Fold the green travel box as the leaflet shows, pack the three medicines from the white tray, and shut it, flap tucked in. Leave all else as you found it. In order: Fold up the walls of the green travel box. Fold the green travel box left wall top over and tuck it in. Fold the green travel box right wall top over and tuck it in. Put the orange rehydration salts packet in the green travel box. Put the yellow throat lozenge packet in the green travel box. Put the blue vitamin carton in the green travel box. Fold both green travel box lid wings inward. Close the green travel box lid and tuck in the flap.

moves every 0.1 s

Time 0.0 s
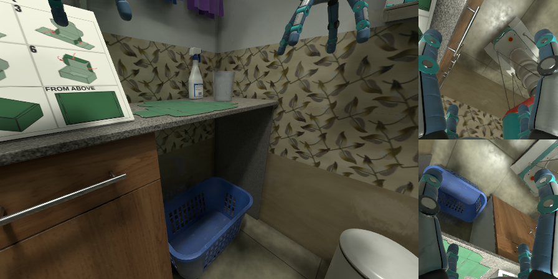C520 R553483339500600500415500447126t500427623i572500623m500572623r428500623e615459315 L459479301500600500585500553126t500573623i573500623m500427623r427500623e411448252 E468520

R500499499 L500499499
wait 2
Re501497499 Le500499500
Re502495498 Le499498500
hold
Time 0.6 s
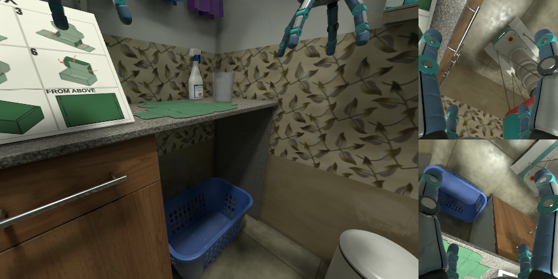C520 R553484339500600500415500447126t500427623i572500623m500572623r428500623e615459315 L459481301500600500585500553126t500573623i573500623m500427623r427500623e410449252 E468520

Re503494498 L501500500e499497500
R501500500 Le499496500
Re503490497 Le498495499
Re503490497 Le498495499
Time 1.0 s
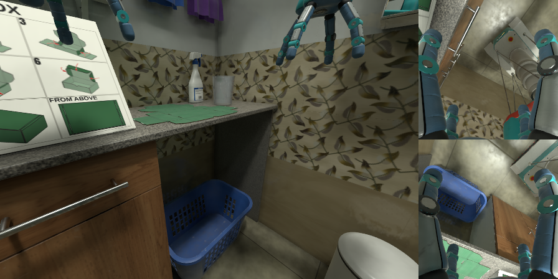C520 R553489339500600500415500447126t500427623i572500623m500572623r428500623e616461314 L459486301500600500585500553126t500573623i573500623m500427623r427500623e410452252 E468520

Re503489497 Le498494499
Re503489497 Le498495499
Re503488497 Le498493499
Re503487497 Le498493499
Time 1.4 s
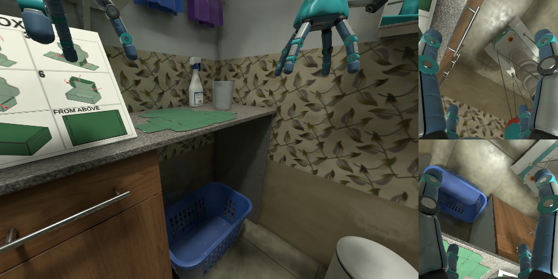C520 R553495339500600500415500447126t500427623i572500623m500572623r428500623e617462313 L459492301500600500585500553126t500573623i573500623m500427623r427500623e409455251 E468520

Re503486498 Le498493499
Re503486498 Le498492499
Re503486498 Le498491499
Re502486498 L500500499e498491499
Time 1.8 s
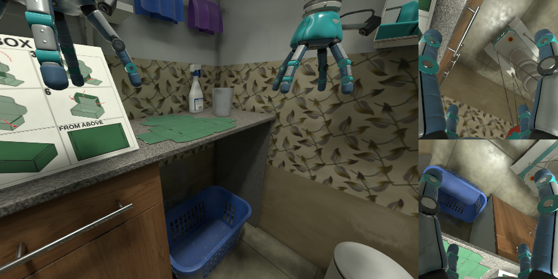C520 R553504339500600500415500447126t500427623i572500623m500572623r428500623e618465312 L459501301500600500585500553126t500573623i573500623m500427623r427500623e408460251 E468520

Re502486499 Le498492499
R500499500e502486499 Le499491499
Re501487499 Le499490500
Re501489500 Le499493500
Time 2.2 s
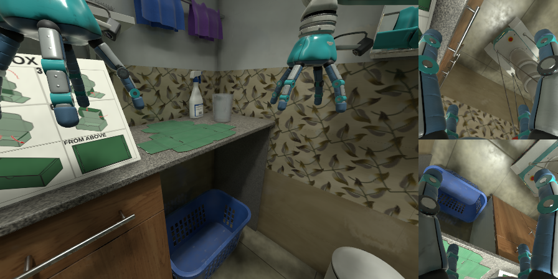C520 R553512340500600500415500447126t500427623i572500623m500572623r428500623e619467312 L459509301500600500585500553126t500573623i573500623m500427623r427500623e407464251 E468520

Re501488500 L500499500e499492500
Re501486500 Le500490499
Re501487500 Le500490499
Re501488500 Le500490499
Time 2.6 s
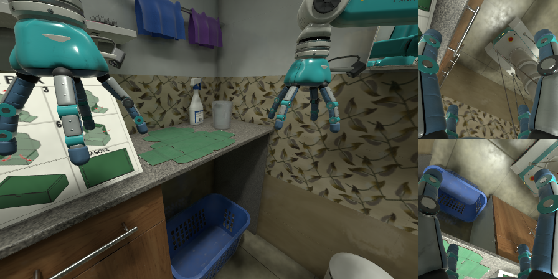C520 R553522340500600500415500447126t500427623i572500623m500572623r428500623e620471312 L459519302500600500585500553126t500573623i573500623m500427623r427500623e407470251 E468520

Re501487500 Le500490499
Re500488500 Le501490499
Re500489501 Le500490499
R500498500e500488501 Le500490499
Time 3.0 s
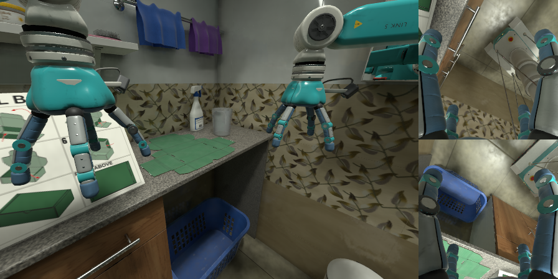C520 R553532340500600500415500447126t500427623i572500623m500572623r428500623e620476312 L459529302500600500585500553126t500573623i573500623m500427623r427500623e407476250 E468520

R500498500e499488501 Le501489499
Re500489500 Le501490499
Re500490500 Le502491500
Re499490500 L500499500e502491500
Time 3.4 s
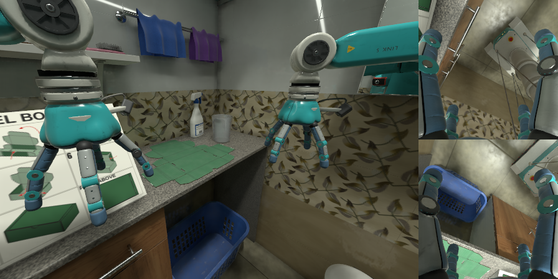C520 R553542340500600500415500447126t500427623i572500623m500572623r428500623e619481312 L459539302500600500585500553126t500573623i573500623m500427623r427500623e408481250 E468520

Re499490500 Le502490499
Re499490500 Le502490499
Re499490500 Le502490499
Re499492500 Le502491499
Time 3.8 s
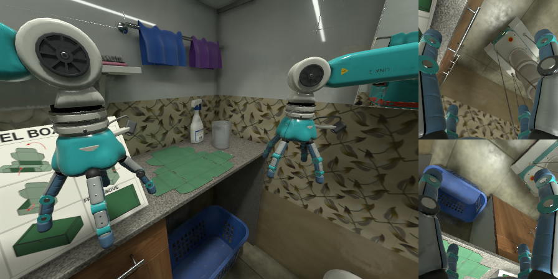C520 R553552339500600500415500447126t500427623i572500623m500572623r428500623e619486312 L459549302500600500585500553126t500573623i573500623m500427623r427500623e408486250 E468520

Re499493500 L500498499e502493499
R500498500e499494500 L500498499e502494499
Re499494500 Le502494500
Re499495500 Le502494500
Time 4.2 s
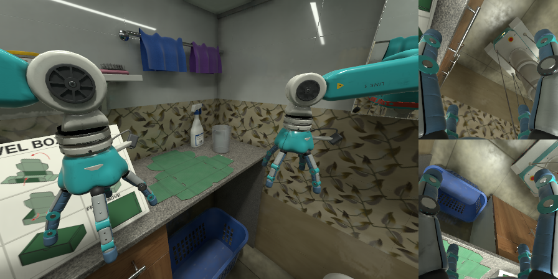C520 R553558340500600500415500447126t500427623i572500623m500572623r428500623e618490312 L459555302500600500585500553126t500573623i573500623m500427623r427500623e409489250 E468520

Re499495500 Le502495500
Re499495499 Le502495500
hold
Re499497500 Le502496500
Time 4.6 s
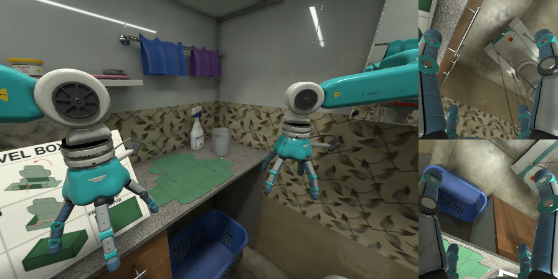C520 R553562340500600500415500447126t500427623i572500623m500572623r428500623e618492312 L459559302500600500585500553126t500573623i573500623m500427623r427500623e410491249 E468520

R501498499 L500498499
L500497500
R500498499e500499500 Le501499500
hold
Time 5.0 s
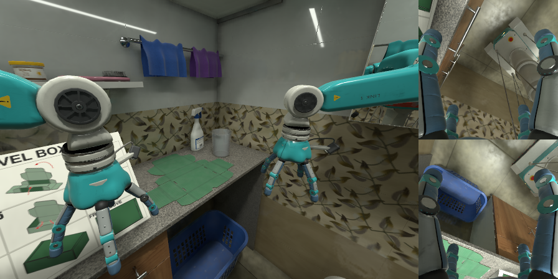C520 R553564340500600500415500447126t500427623i572500623m500572623r428500623e618493312 L459561302500600500585500553126t500573623i573500623m500427623r427500623e410492249 E468520

hold
hold
hold
E502501
E518509
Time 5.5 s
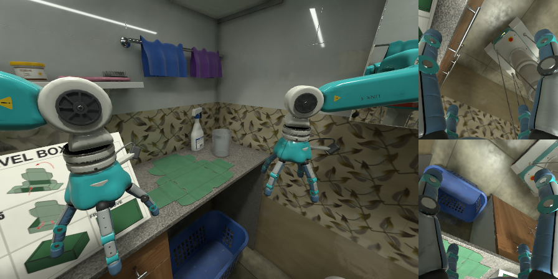C520 R553564339500600500415500447126t500427623i572500623m500572623r428500623e618493311 L459561302500600500585500552126t500573623i573500623m500427623r427500623e410492250 E468520

E548522
E582538
E609551
E620557
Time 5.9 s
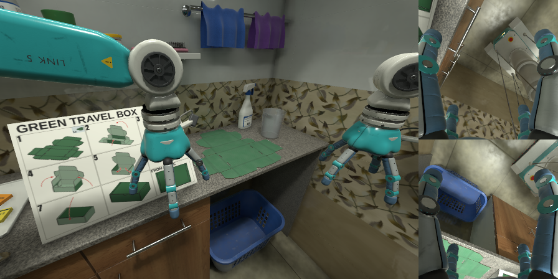C527 R583561320500600500404500474126t500427623i572500623m500572623r428500623e637490275 L482558311500600500597500526126t500573623i573500623m500427623r427500623e421489275 E484528

E613553
E588542
E553525
R500499499
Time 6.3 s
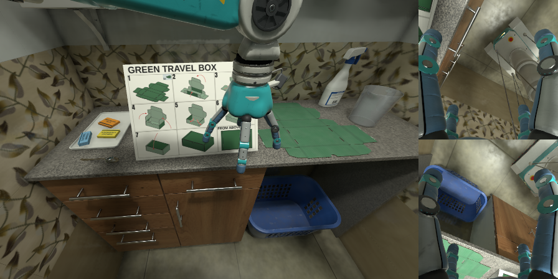C539 R614556278500600500401500517126t500427623i572500623m500572623r428500623e644485214 L519553312500600500599500483126t500573623i573500623m500427623r427500623e448484306 E509540

hold
hold
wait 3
E497499
E481497
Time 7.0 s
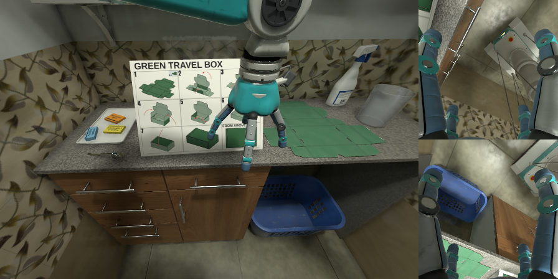C539 R615556276500600500402500518126t500427623i572500623m500572623r428500623e644485212 L520553312500600500598500481126t500573623i573500623m500427623r427500623e449484307 E510540

E453493
E420487
E390482
E369479
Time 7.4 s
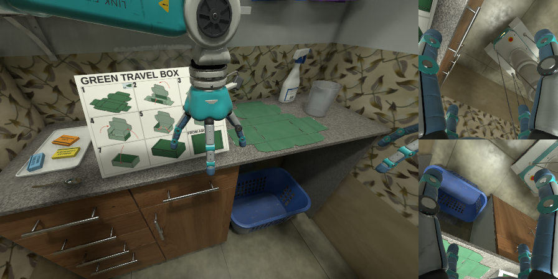C537 R597557307500600500401500489126t500427623i572500623m500572623r428500623e643486254 L496554314500600500599500510126t500573623i573500623m500427623r427500623e429485288 E493537

E360477
E364478
E381481
E409485
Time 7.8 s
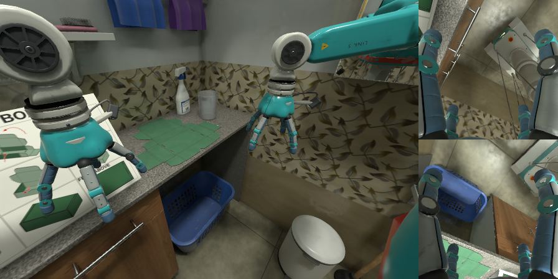C532 R544559344500600500420500440126t500427623i572500623m500572623r428500623e610488322 L453556299500600500580500559126t500573623i573500623m500427623r427500623e409487243 E463532

E444491
hold
hold
hold
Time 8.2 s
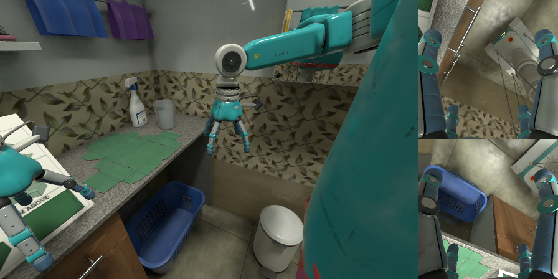C530 R513560351500600500437500422126t500427623i572500623m500572623r428500623e583489346 L436557285500600500563500578126t500573623i573500623m500427623r427500623e408488219 E448530

hold
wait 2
E501500
E515504
E542512
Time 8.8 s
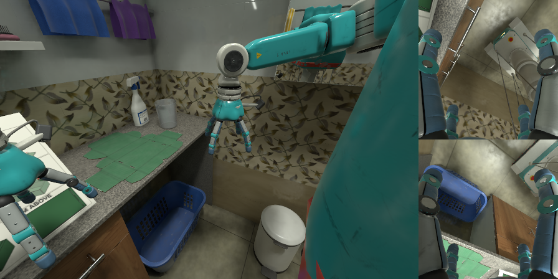C530 R517560351500600500435500424126t500427623i572500623m500572623r428500623e587489344 L438557286500600500565500576126t500573623i573500623m500427623r427500623e408488222 E450531

E575522
E605531
E625536
E631538
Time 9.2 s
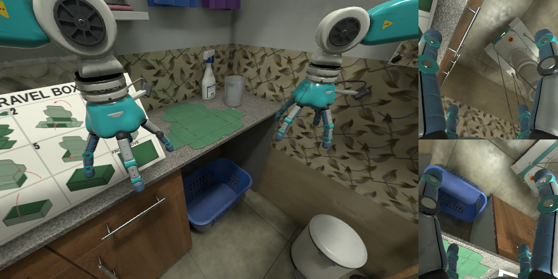C538 R569557332500600500408500460126t500427623i572500623m500572623r428500623e629486295 L470554309500600500592500540126t500573623i573500623m500427623r427500623e415485264 E476538

E620535
E596528
E561517
hold
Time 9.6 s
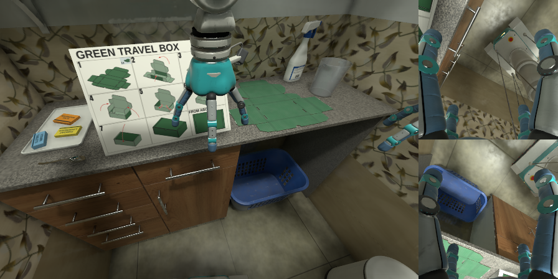C544 R603555300500600500400500497126t500427623i572500623m500572623r428500623e644483244 L502551315500600500600500502126t500573623i573500623m500427623r427500623e434483295 E498544

hold
hold
hold
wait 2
R485493511505500506500t500502500i498500500m500498500r502500500 L514492493498499493500t500497500i497500500m500503500r503500500
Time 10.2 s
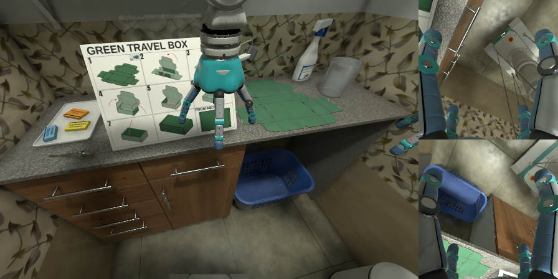C544 R605554296500600500400500501126t500427623i572500623m500572623r428500623e645483238 L506551315500600500600500498126t500573623i573500623m500427623r427500623e437482298 E500545

R470488522510500512500t500505500i495500500m500495500r505500500 L528486487496498486500t500495500i495500500m500505500r505500500
R466485526512501514500 L532483486495498483500t500495500i495500500m500505500r505500500
R468483526512501514500t500504500i496500500m500496500r504500500 L530481487494499483500t500496500i496500500m500504500r504500500
R470481524512501514500t500503500i496500500m500496500r504500500 L528479489495498483500t500497500i496500500m500504500r504500500
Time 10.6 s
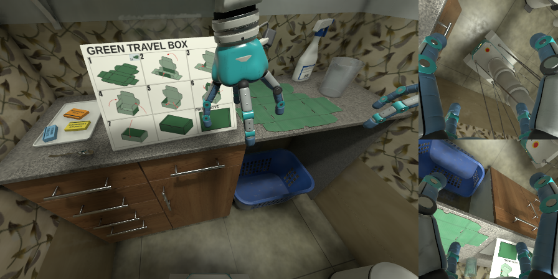C544 R593550306484598514401483501122t500432623i568500624m500568624r432500624e643487240 L518546310520598494598480501122t500568623i568500623m500432623r432500623e436485297 E500545

R471480523512502514500t500503500i496500500m500496500r504500500 L526478492495498482500t500497500i496500500m500504500r504500500
R474479521511502514500t500503500i496500500m500496500r504500500 L523476494495497482500t500497500i496500500m500504500r504500500
R476478520511502515500t500503500i496500500m500496500r504500500 L521475496496496483500t500497500i496500500m500504500r504500500
R478476520511503515500t500503500i496500500m500496500r504500500 L519473498496496483500t500497500i496500500m500504500r504500500
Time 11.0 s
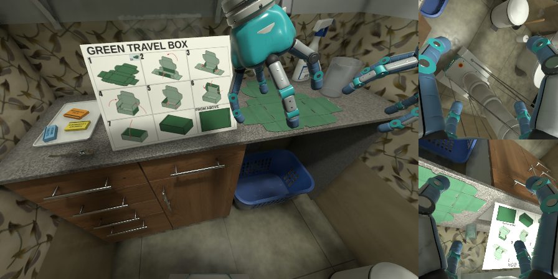C544 R579540318462586533408460498112t500436623i562500624m500562624r438500624e642491241 L531534307548587487588453509112t500563623i562500623m500438623r438500623e434488296 E500545

R481476518510504515500t500503500i496500500m500496500r504500500 L516472499495496483500t500497500i496500500m500504500r504500500
R483476517510504515500t500503500i496500500m500496500r504500500 L513472501495495483500t500497500i496500500m500504500r504500500
R485476516510504515500t500503500i496500500m500496500r504500500 L511471503496495483500t500497500i496500500m500504500r504500500
R487476514509505515500t500503500i496500500m500496500r504500500 L508470505496495483500t500497500i496500500m500504500r504500500
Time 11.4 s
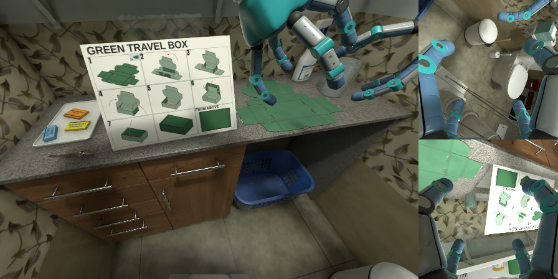C544 R571529327447570548419441496104t500440624i558500624m500558624r442500624e640496241 L537522308570570486572433519104t500559623i558500623m500442623r442500623e431492295 E500545

R489477512509505515500t500503500i496500500m500496500r504500500 L505471507496494483500t500497500i496500500m500504500r504500500
R491477511509505515500t500503500i496500500m500496500r504500500 L501471509496493484500t500497500i496500500m500504500r504500500
R492478510508505515500t500503500i496500500m500496500r504500500 L498472511496493484500t500497500i496500500m500504500r504500500
R494480509507506515500t500504500i496500500m500496500r504500500 L496473512496493484500t500496500i496500500m500504500r504500500
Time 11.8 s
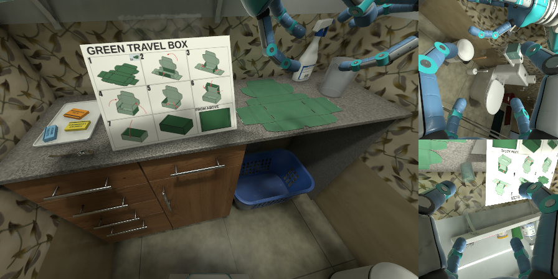C544 R567519333437549560434425493096t500444623i553500623m500553623r447500623e638501239 L539509312586550489551419530096t500556623i553500623m500447623r447500623e426497293 E500545

R496483508507506516500t500504500i496500500m500496500r504500500 L493474513496492484500t500496500i495500500m500505500r505500500
R496485507507506516500t500504500i496500500m500496500r504500500e493516493 L490475514496491484500t500496500
R496487505506506516500t500503500i496500500m500496500r504500500 L487477515496491484500t500497500i495500500m500505500r505500500
R496489504505506516500t500503500i496500500m500496500r504500500 L484479516496491485500t500497500i495500500m500505500r505500500
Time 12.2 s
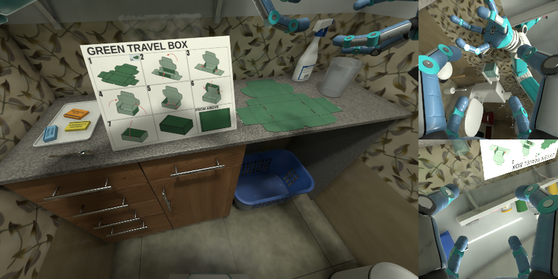C544 R565513336434530569451413491088t500448623i550500623m500550623r450500623e635509237 L536499318595530497529413539088t500552623i549500623m500451623r451500623e421503290 E500545

R495492503504506517500t500503500i496500500m500496500r504500500 L482481516496491486500t500497500i495500500m500505500r505500500
R494495502503506517500t500504500i495500500m500495500r505500500 L479483516496490486500t500496500i495500500m500505500r505500500
R492498500502506517500i495500500m500495500r505500500 L477486516496489485500i495500500m500505500r505500500
R490500499502506517500t500504500i495500500m500495500r505500500 L474489516497489486500t500496500i495500500m500505500r505500500e490522482
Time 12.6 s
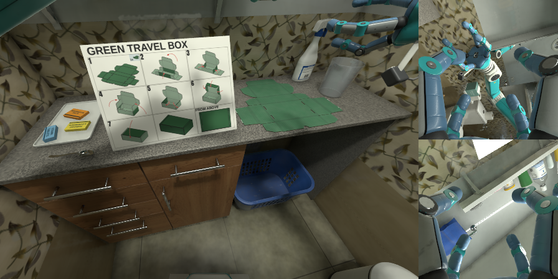C544 R562510338437507577477403489079t500452623i544500623m500544623r456500623e628520233 L526490327599506513499413548077t500548623i543500623m500457623r457500623e415510284 E500545

R487500498501505517500t500504500i495500500m500495500r505500500 L472491516496489487500t500496500i495500500m500505500r505500500
R484502497500505517500t500504500i495500500m500495500r505500500 L471494514496489487500t500495500i495500500m500505500r505500500
R481503496500505518500t500505500i495500500m500495500r505500500 L469497513496488487500t500495500i495500500m500505500r505500500
R478504495500504518500t500505500i495500500m500495500r505500500 L467500512496488487500t500495500i495500500m500505500r505500500
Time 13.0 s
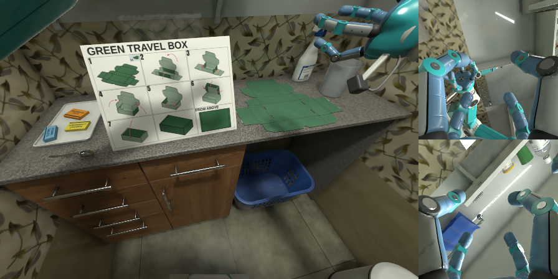C544 R556511337443490582502401489069t500457623i539500624m500539624r461500624e614533229 L513488335595489530474418551067t500542623i538500623m500462623r462500623e409519276 E500545

R476503494499503517500t500505500i494500500m500494500r506500500 L466503510495487487500t500495500i495500500m500505500r505500500
R474502494499503517500t500505500i494500500m500494500r506500500 L466507508495487488500t500495500i495500500m500505500r505500500
R473500493499503518500t500505500i494500500m500494500r506500500 L466510506495487489500t500495500i495500500m500505500r505500500
R473497493498503518500t500506500i494500500m500494500r506500500 L465512503495487489500t500495500i494500500m500506500r506500500
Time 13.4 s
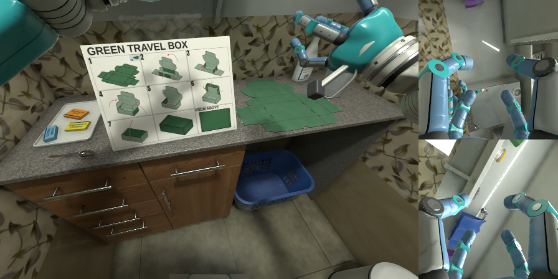C544 R545512335452476585529405489057t500463623i533500624m500533624r467500624e594543225 L497491340583475550450429550056t500537623i533500623m500468623r467500623e405527265 E500545

R475496493498503516500t500506500i494500500m500494500r506500500 L466514499495487489500t500494500i494500500m500506500r506500500e502525463
R484496495499502510500t500506500i494500500m500494500r506500500 L466517496495487489500t500494500i494500500m500506500r506500500e512530457
Rt500506500i494500500m500494500r506500500 L467519494494486490500t500494500i494500500m500506500r506500500
Rt500506500i494500500m500494500r506500500 L469521491494486490500t500494500i494500500m500506500r506500500
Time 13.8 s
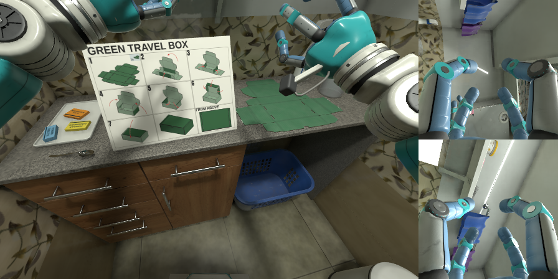C544 R538511334459471586543410490043t500470623i526500624m500526624r474500624e580547221 L481498340567468567430443543042t500530623i526500623m500474623r474500623e408539247 E500545

Rt500506500i494500500m500494500r506500500 L469522488494486490500t500494500i494500500m500506500r506500500
Rt500506500i494500500m500494500r506500500 L468522485494486491500t500494500i494500500m500506500r506500500
Rt500506500i494500500m500494500r506500500 L471519484494487492500t500494500i494500500m500506500r506500500
Rt500506500i494500500m500494500r506500500 L483511489496492495500t500494500i494500500m500506500r506500500
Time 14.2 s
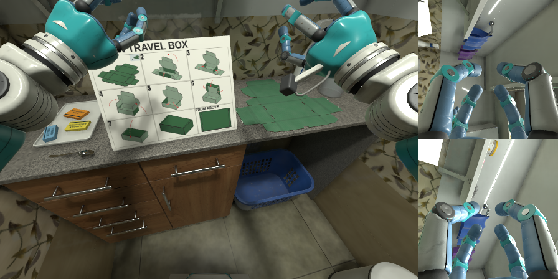C544 R538510334459471586543410490029t500477624i520500624m500520624r480500624e580547221 L467508334546468582415458531029t500523623i520500624m500480624r480500624e417546226 E500545

Rt500506499i494500499m500494499r506500499 Lt500494500i494500500m500506500r506500500
Rt500506499i494500499m500494499r506500499 Lt500494500i494500500m500506500r506500500
Rt500506500i494500500m500494500r506500500 L500499501t500494500i494500500m500506500r506500500
Ri495500500m500495500r505500500 Lt500494499i494500499m500506499r506500499
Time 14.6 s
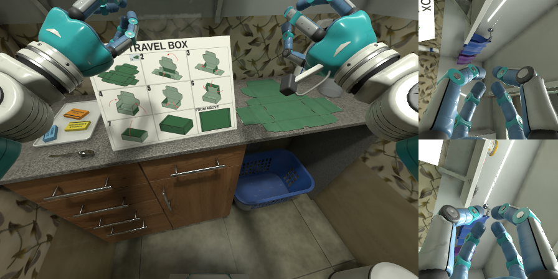C544 R538511334459471586543410490017t500483623i514500623m500514623r486500623e580547221 L465509333544468584414459530017t500516623i514500624m500486624r486500624e418546223 E500545

Rt500504500i495500500m500495500r505500500 Lt500494499i493500499m500506499r506500499
Rt500505500i494500500m500494500r506500500 Lt500495500i494500500m500506500r506500500
R500498499t500505500i494500500m500494500r506500500 L500498499t500496500i495500500m500505500r505500500
Rt500505500i494500500m500494500r506500500 L501497499t500496501i494500500m500506500r506500500
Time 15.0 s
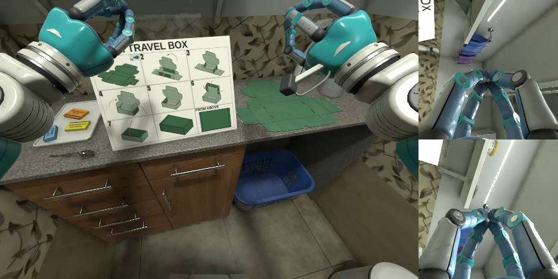C544 R538510334459471586543410490005t500490623i508500624m500509624r492500624e580547221 L465509333544468584414459530004t500510623i508500624m500492624r492500624e418546224 E500545

R500498499t500505500i494500499m500494499r506500499 Lt500495500i495500499
Rt500506500 Lt500494500
Rt500503498i495500497m500494497r505500497 Lt500495498i492500496m500509496r508500496
Rt500506497i490500495m500489495r510500495 Lt500494497i490500495m500511495r510500495
